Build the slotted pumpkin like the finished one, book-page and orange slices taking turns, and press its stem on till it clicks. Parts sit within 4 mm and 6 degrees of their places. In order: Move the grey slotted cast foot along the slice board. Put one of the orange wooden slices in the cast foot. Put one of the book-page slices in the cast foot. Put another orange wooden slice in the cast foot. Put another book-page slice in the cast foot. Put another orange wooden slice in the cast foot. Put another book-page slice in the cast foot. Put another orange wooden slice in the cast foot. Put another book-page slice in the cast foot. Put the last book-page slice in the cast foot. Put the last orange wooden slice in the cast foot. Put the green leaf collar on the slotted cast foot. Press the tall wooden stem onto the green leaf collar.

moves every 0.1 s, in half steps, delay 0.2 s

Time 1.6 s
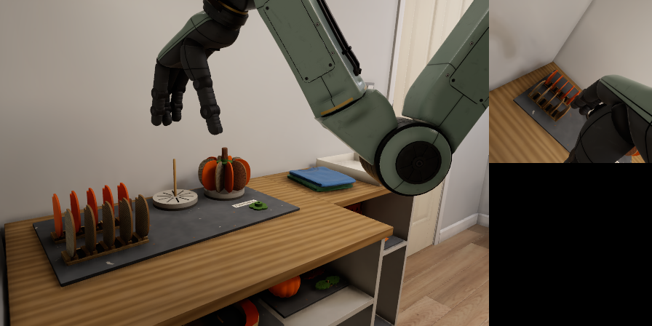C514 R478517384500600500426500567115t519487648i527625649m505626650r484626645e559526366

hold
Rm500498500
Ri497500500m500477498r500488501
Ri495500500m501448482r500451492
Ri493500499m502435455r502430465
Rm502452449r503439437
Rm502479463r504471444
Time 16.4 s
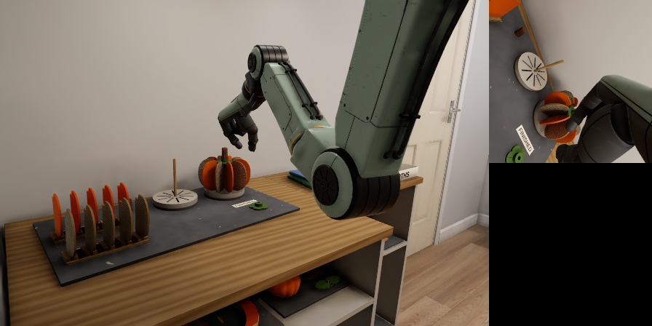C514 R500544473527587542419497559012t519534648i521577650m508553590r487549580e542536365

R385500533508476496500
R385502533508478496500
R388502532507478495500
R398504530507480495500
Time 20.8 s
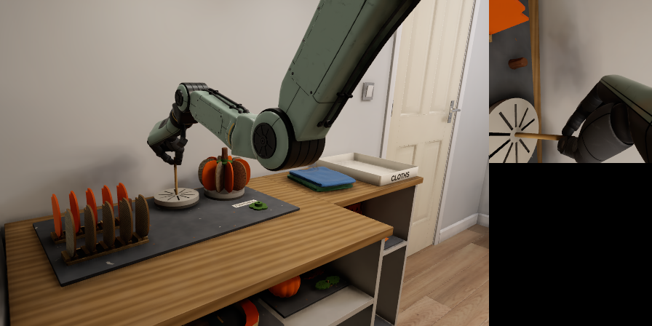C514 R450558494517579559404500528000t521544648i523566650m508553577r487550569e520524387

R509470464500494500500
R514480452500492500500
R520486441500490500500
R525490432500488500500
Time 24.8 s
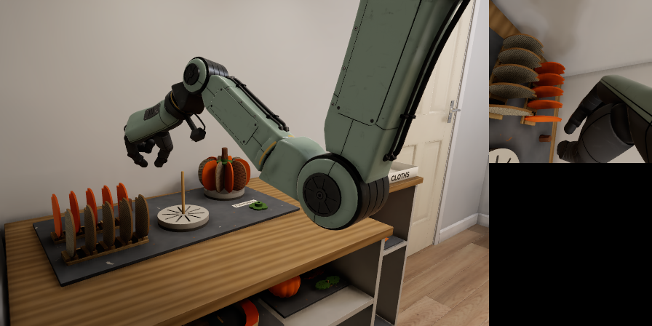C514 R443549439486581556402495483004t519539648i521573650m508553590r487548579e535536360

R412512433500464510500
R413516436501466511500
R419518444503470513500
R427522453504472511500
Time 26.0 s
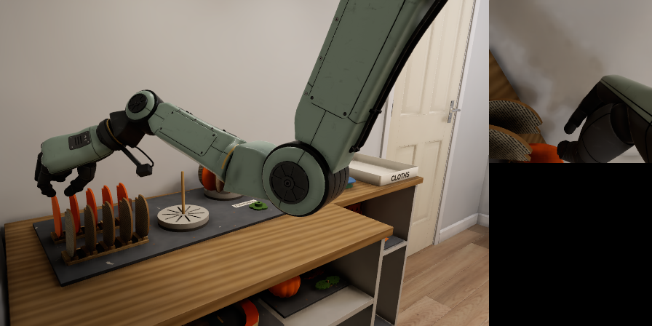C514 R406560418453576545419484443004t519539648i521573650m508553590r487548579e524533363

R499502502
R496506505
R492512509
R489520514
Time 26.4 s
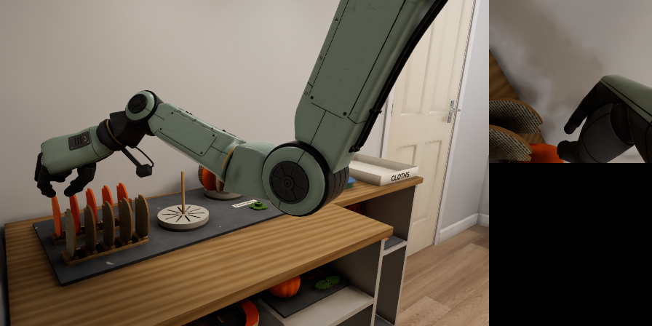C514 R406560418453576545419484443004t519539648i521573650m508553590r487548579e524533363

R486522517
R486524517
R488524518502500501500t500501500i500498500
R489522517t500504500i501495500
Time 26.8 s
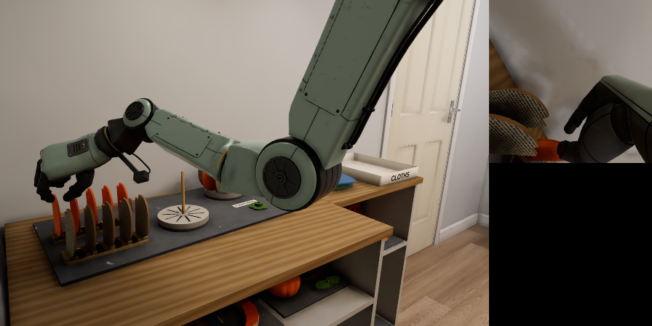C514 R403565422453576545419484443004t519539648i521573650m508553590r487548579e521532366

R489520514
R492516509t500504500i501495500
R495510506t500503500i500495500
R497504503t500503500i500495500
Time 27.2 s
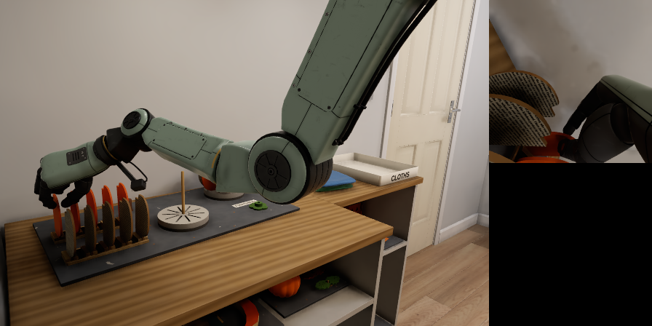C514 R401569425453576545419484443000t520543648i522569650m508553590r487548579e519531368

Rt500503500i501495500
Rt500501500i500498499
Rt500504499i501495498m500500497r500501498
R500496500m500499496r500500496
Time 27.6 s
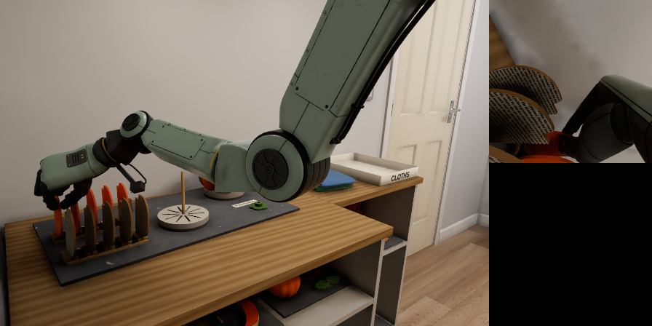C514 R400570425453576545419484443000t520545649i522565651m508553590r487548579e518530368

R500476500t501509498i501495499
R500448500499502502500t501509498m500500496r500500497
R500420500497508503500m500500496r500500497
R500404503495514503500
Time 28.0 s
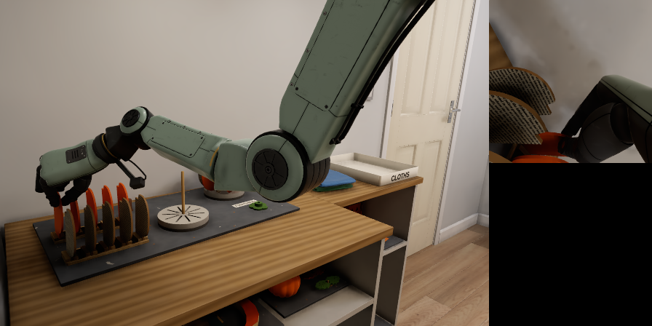C514 R400564425453576545419483444000t520545649i522563651m508552586r487548575e518530368

R503402505492522504500i501493498m500500497r500501497
R508412509491530505500
R512428510491532505500
R518446510492532504500
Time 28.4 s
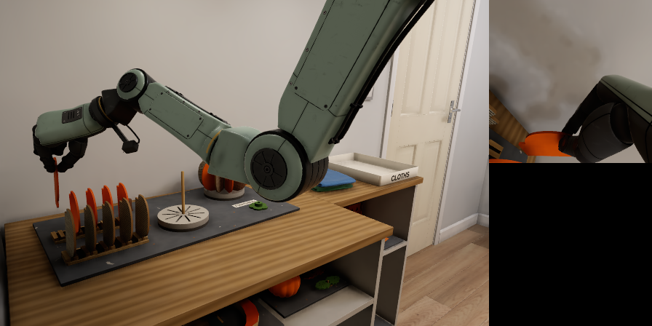C514 R401546426457577548413479455000t520546649i522564651m508552582r487549572e517530368

R525462510493532499500
R533472514493534496500
R539480519494538495500
R546488522495540493500
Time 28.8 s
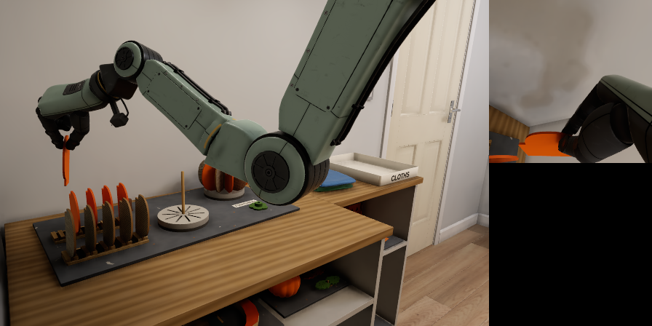C514 R407534429470580552405476483000t520545649i522564651m508552581r487549572e518531366

R554496526496544492500
R560506528499548489500
R563516531502548488500
R561524532503548490500
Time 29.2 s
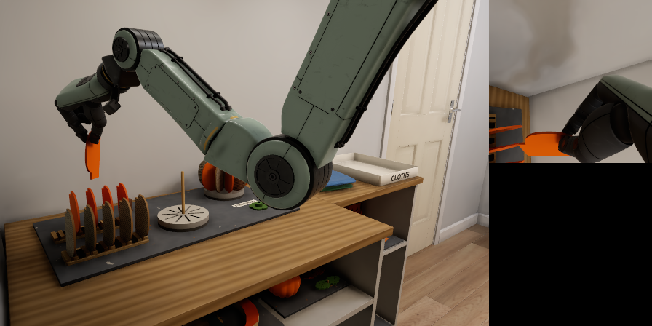C514 R418533434490583555403480512000t520545649i522564651m508552581r487549572e518531364

R558530530506548489500
R554538526509546489500t502507498m500501499r500501499
R546546520509540492500
R540550515511538493500
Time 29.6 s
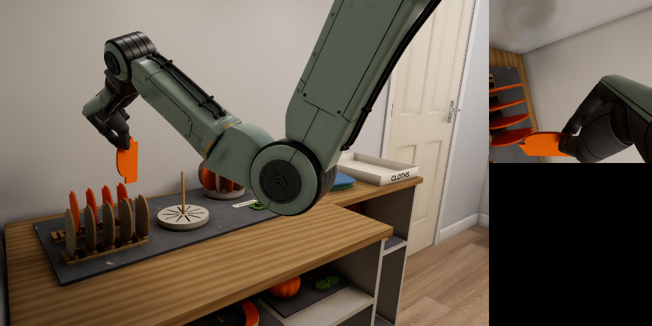C514 R433539441516581556412485546000t520545649i522564651m508552581r487549572e519532361

R535558508511536493500
R532564505509532495500
R528562507505522497500
R522554511504514498500
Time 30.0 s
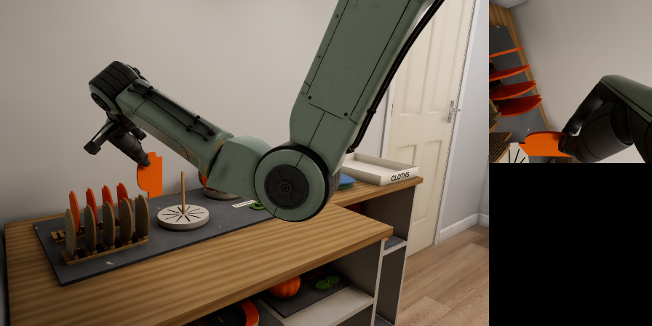C514 R442550444535576555428485568000t520545649i522564651m508553580r487550571e520533359

R518540512
R512526510500502500500
R506512505
R502504501
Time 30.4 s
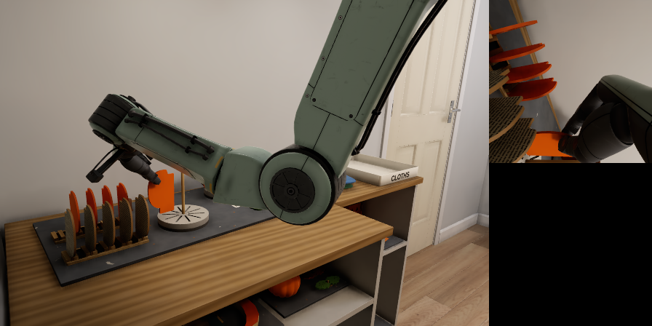C514 R447560446541574553435483574000t520545649i522564651m508553580r487550571e522534358

hold
hold
R503504503500500497500
R505506507
R505508507500500497500
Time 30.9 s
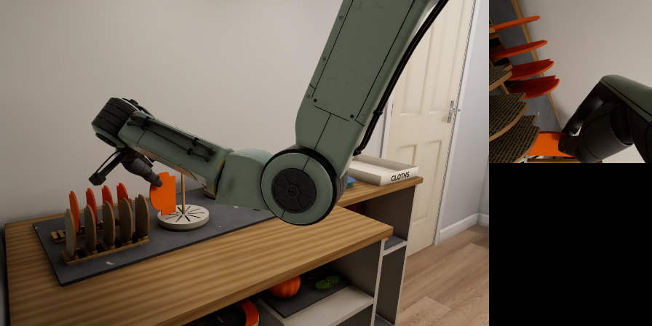C514 R448562447541574553435484574000t520545649i522564651m508553580r487550571e523534358

R505508507
R505508504498500499500
R502510501
R500512500
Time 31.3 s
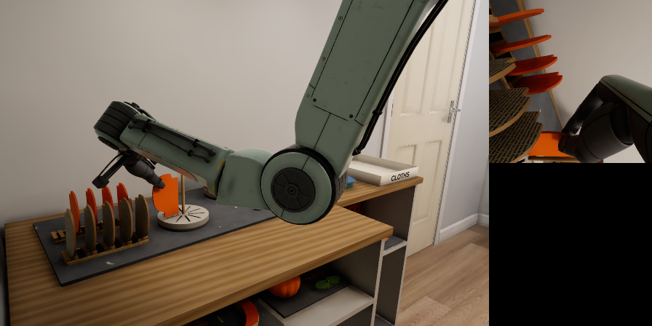C514 R449564448543574552434486574000t520545649i522564651m508553580r487550571e523534358

R500514500
R500518500
R500516500
R500510500
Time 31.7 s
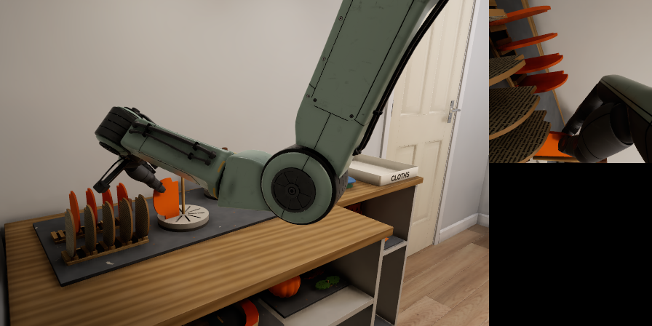C514 R449567448543574552435486574000t520545649i522564651m508553580r487550571e523534358

hold
hold
Rt501506499i500495499
Rt500502500i500498500
Rt500499500i500501500
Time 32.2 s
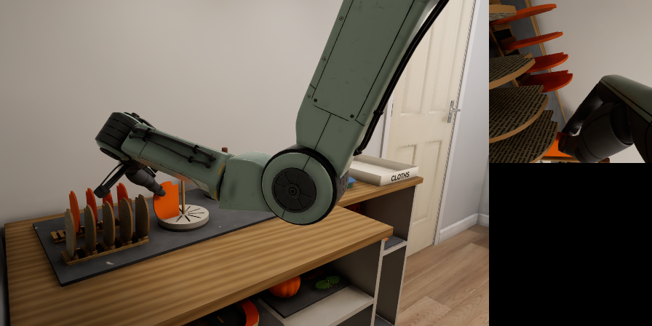C514 R449568448543574552434486574000t520545649i522564651m508553580r487550571e523534358

hold
Ri500501500
Rt500499500
Rt501497500i500503500
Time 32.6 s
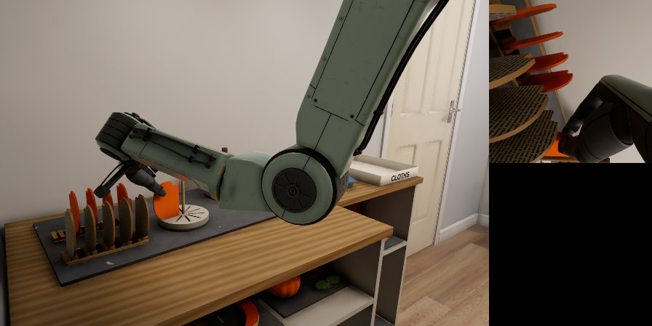C514 R449568448543574552434486574000t519544649i522566651m508553580r487550571e523534358

Rt500494500i499507500m500500503r500499503
Rt500494500i499508500m500499506r500498506
Rt500497500i499505500m500500503r500499506
Rt500500499m500500503r500499505
Ri500500499m500499504r500500503
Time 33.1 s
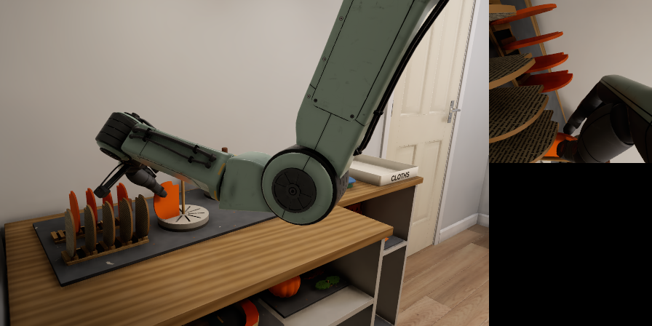C514 R449568448543574552434486574005t519538649i521572651m508553584r487549575e523534358

R500496497t500501500m500499504r500500502
R490482490m500500503r500500502
R478466477500496500500
R467454458494488501500
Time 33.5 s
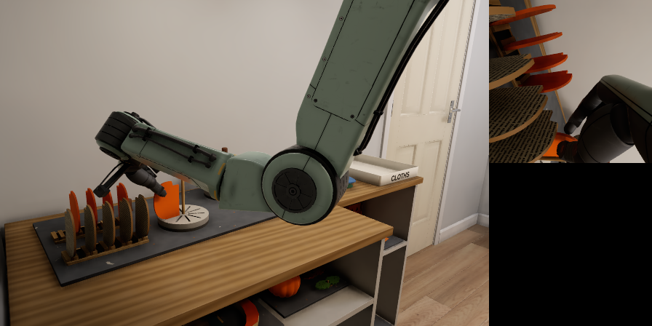C514 R448567447543574552434486574004t520539649i521572650m508552588r487549579e523534358

R464454442487476503500m500500501
R470466436483464504500
R477482437482456506500
R481490441482452506500
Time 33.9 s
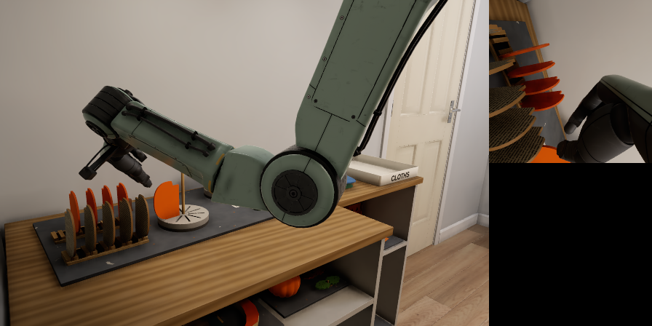C514 R440558436532579553423490562004t520539649i521573650m508552590r487548580e524535355

R484494443485450506500
R484498443489450507500
R484500443492450506500
R485500446495450506500
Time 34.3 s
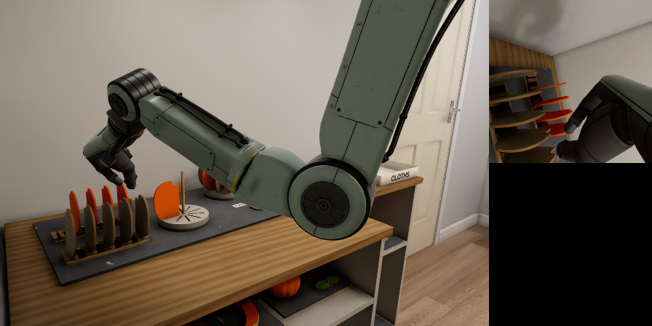C514 R436556424512584552407491535004t520539649i521573650m508552590r487548580e531536353

R485502449498448509500
R487506450501450508500
R487508450504452508500
R485508452506452508500
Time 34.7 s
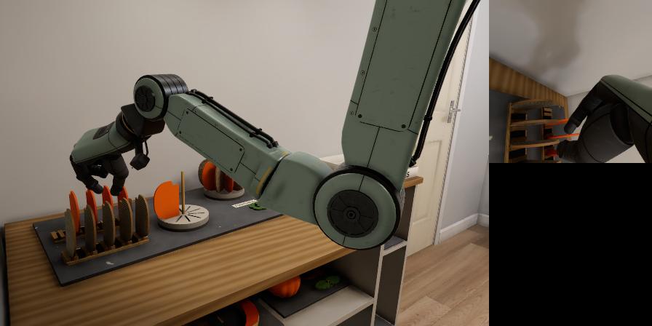C514 R431556412488585551401487498004t520539649i521573650m508552590r487548580e539538350

R486510455509452508500
R486514460511456506500
R485514467511464506500
R484518479509472508500
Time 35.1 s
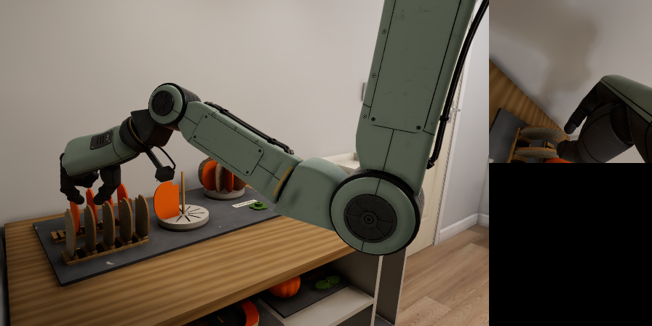C514 R427558401466581548409484462004t520539649i521573650m508552590r487548580e544538348

R483522489508478506500
R486524501504486501500
R488520508
R494512508500498500500
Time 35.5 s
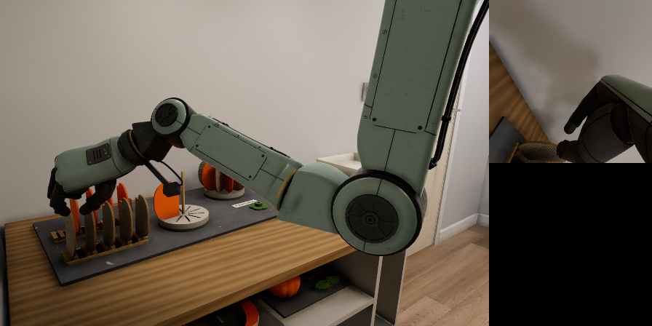C514 R423562397453576545419484444004t520539649i521573650m508552590r487548580e544539347

hold
hold
hold
R499506504
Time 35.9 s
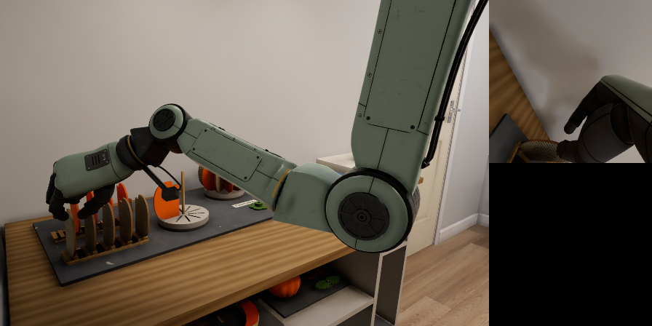C514 R422564398452576545420484442004t520539649i521573650m508552590r487548580e543538349

R494512511500502500500
R493516515
R493516515t500503500
R491516514t500506500i500496501
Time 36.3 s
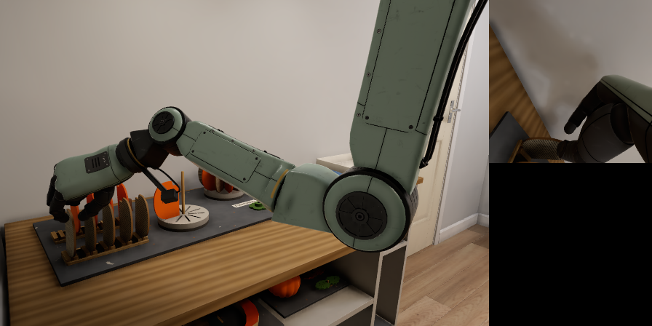C514 R421566400453576545419484443004t520539649i521573650m508552590r487548580e542538349

R491514511
R494512508t500506500i501495500
R495508506t500505500i501494500
Rt500505500i501493500
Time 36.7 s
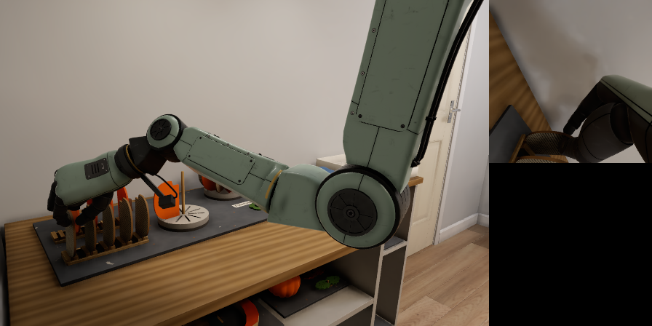C514 R419570403453576545419484443000t520545649i521569651m508552590r487548580e540538351

Rt500503498i501495498m500500499r500500499
Rt501505498i501494497m500500496r500500496
hold
R500496500m500500496r500500496
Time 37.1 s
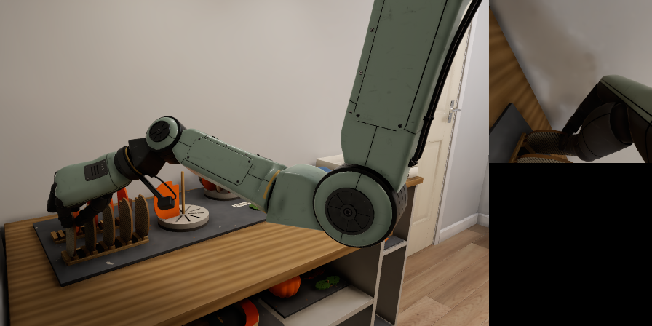C514 R419570403453576545419484443000t520547649i522566651m508552589r487548579e540538351

R500476500m500500496r500500497
R500448500499502502500m500500496r500500497
R500418503497506503500
R502396507498510506500m500501497r500501498
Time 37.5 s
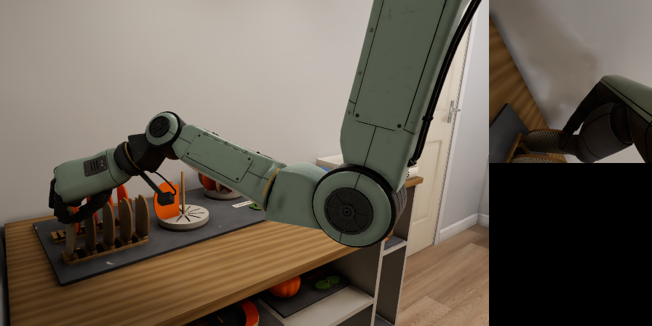C514 R419564403453576545419483444000t520547649i522566650m508552583r487549574e539538351

R505400512498516506500
R511414515496520505500
R516434516496520505500
R522452518497520503500
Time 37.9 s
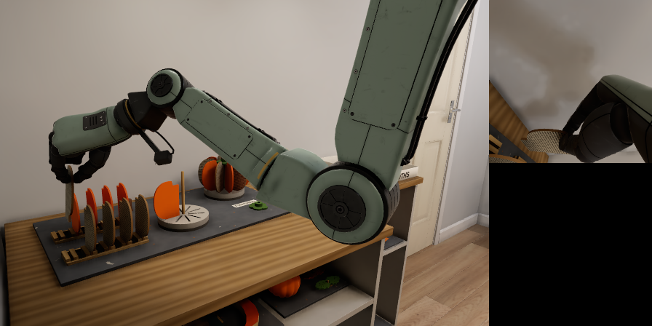C514 R420546405454575548415479451000t520547649i522566650m508553580r487549572e538538352

R531464523498522499500
R541472526500522497500
R550480531499526494500
R559490535499528492500
